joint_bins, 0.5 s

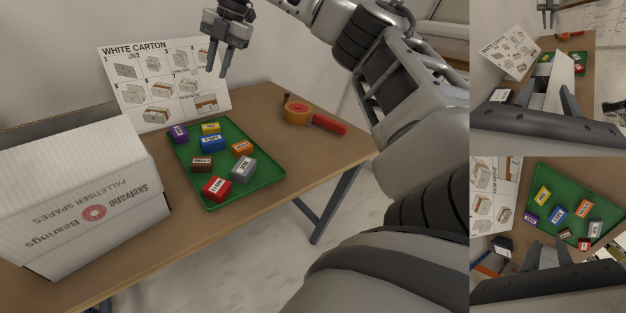R joints 106 48 -87 58 -76 95 73, 564 -348 251, 18 25 -95, -84 -47 -28, 29. L joints 70 58 -51 113 111 -52 127, 459 97 282, 30 -86 -42, -89 -10 -45, 50. Torso joints 325. Base. Head -38 41. Camera 106 -52 426, 59 -46 -66, -62 -79 0

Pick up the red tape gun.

119 160 131 117 133 121 155 86 128 128 128 128 128 128 128 115 128 128 128 128 128 128
